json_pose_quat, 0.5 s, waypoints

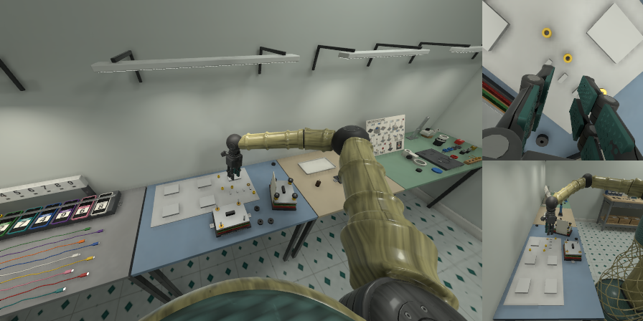R 798 -206 155, 5 4 -100, 42 -91 -2, 31. Base. Camera 131 -29 829, 73 -25 -64, -32 -95 0
{"arm": {"position": [0.798, -0.206, 0.155], "rotation": [0.015, -0.977, -0.213, -0.028], "gripper": 0.031}, "base": [0.000, 0.000, 0.000]}

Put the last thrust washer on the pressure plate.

{"arm": {"position": [0.813, -0.310, 0.124], "rotation": [0.002, -1.000, 0.013, -0.001]}}
